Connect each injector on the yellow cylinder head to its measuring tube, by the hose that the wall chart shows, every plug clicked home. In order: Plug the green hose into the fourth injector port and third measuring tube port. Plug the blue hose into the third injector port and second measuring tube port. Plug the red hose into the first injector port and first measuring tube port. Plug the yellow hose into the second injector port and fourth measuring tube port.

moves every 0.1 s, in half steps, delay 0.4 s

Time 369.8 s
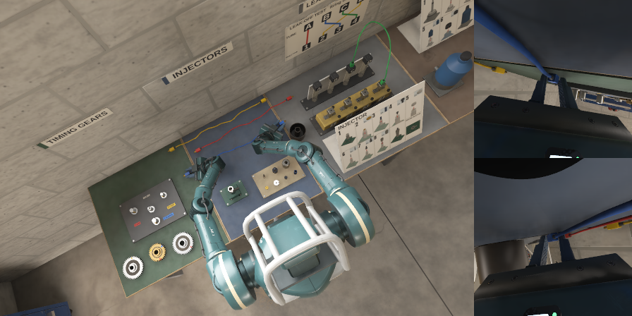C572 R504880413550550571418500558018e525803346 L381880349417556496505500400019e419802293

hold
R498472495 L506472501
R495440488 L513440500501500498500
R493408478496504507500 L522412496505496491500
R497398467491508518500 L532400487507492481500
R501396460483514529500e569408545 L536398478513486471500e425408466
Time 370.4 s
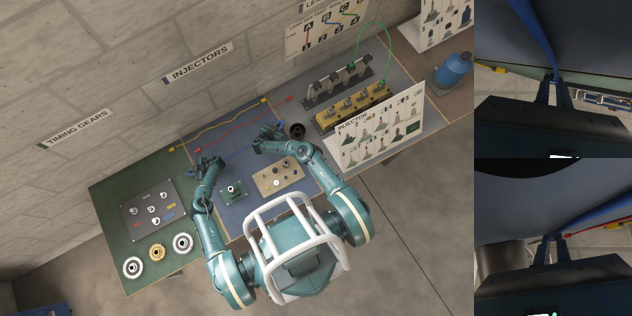C572 R504880413550550571418500558014e526803346 L381880349417556496505500400013e419802293

R506402454477518535500 L536404469518482460500e425416454
R507406452474520541500 L537410467523480456500
R506410449475522543500 L537410467523480456500
R504414448475522543500 L542412468521480455500
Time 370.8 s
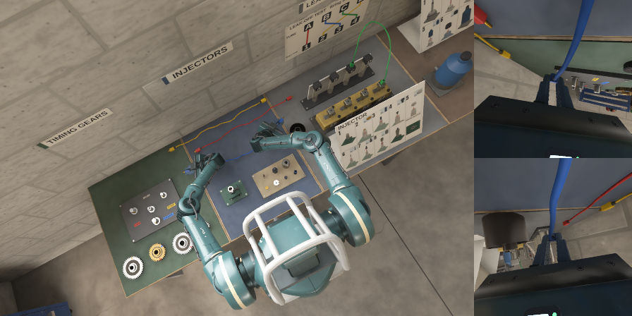C572 R502863409548555568420497560014e534790354 L385864348421561496507503400013e408788291

R503418447473520543500 L542418468522480453500
R501420446472520544500 L542424470522480453500
R501426446473520543500e572472492 L542428470521480455500e476490458
R499430445473520543500 L546430472521480455500e470480432
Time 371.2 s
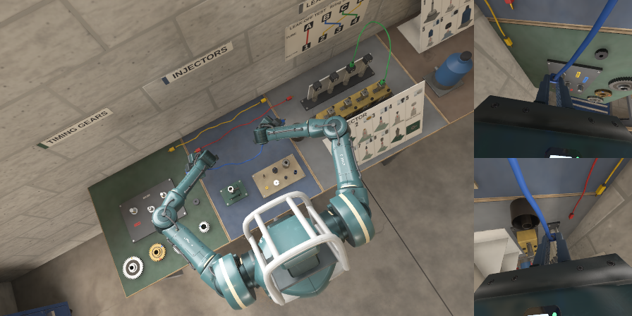C572 R503844399537577552431485571014e551776360 L393844342442582498522513403013e393773279

R495432444472520544500 L547434470524480454500
R494436443472520544500 L546436472524480454500
R495438445473520543500 L546440472522480453500
R495438445473520543500 L545440474521480455500
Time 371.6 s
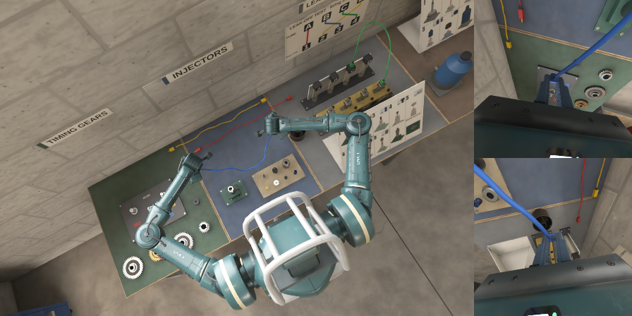C572 R503829389519592535446480582014e567769359 L400830336468595504538517409013e383768265

R495438444475520543500 L545438474523482456500
R495438445476520542500 L544438476523482456500
R494440450475518539500 L542442476519482458500
R494450459479514532500e544494476 L532452481516486465500
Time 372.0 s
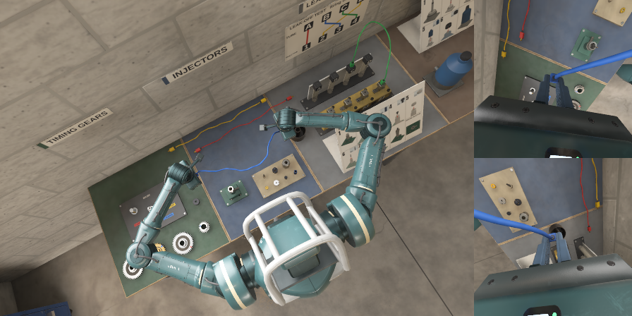C572 R502815377491598517465481592014e581767356 L409816330498599517556515419013e378766250

R495466470485510524500 L523466487513490475500
R497480485493506514500 L513482493507494486500
R500494496
hold
